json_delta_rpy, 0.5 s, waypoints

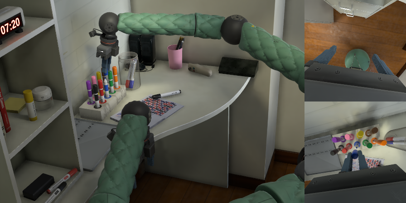R 1034 -301 940, 20 3 -98, 8 -100 -1, 18. L 613 187 865, 0 0 -100, 0 -100 0, 110. Base. Camera 9 1191 1768, 42 -77 -49, -89 -45 -7

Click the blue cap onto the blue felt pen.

{"right": {"position": {"x": 9.3, "y": -5.2, "z": -7.6}, "rotation": {"roll": -0.6, "pitch": -0.4, "yaw": -0.3}, "grip": 0.00}, "left": {"position": {"x": -0.3, "y": 0.1, "z": 0.3}}}
